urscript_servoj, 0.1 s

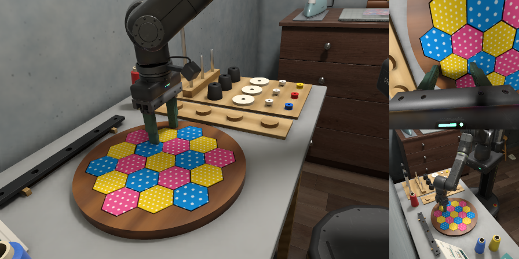R joints -15 66 59 0 55 38, 696 101 33, 0 0 -100, 39 92 0, 64. Torso joints 508. Camera 556 608 334, 12 -85 -51, -99 -10 -7
servoj([-0.2584, 1.1589, 1.0272, 0.0032, 0.9570, 0.6550])
rq_move(106)
set_torso([0.508])

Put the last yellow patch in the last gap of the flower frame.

servoj([-0.2582, 1.1290, 1.0305, 0.0032, 0.9833, 0.6551])
